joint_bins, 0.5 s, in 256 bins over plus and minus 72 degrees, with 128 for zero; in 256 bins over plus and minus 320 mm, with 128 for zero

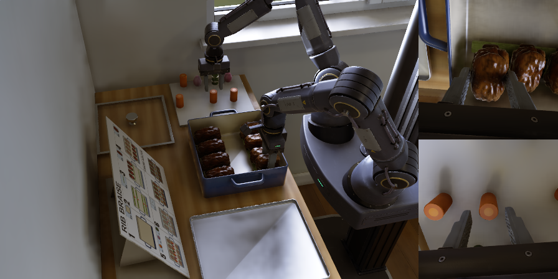R joints 36 24 10 97 -27 54 -102, 418 -436 944, 0 0 -100, 100 -1 0, 45. L joints -24 38 21 113 -36 52 70, 336 -19 952, 0 0 -100, 0 -100 0, 49. Torso joints 538. Base. Camera 729 889 1946, -16 -71 -68, -98 22 0

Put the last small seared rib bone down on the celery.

128 128 128 128 128 128 128 105 129 135 126 130 121 121 133 148 128 128 128 128
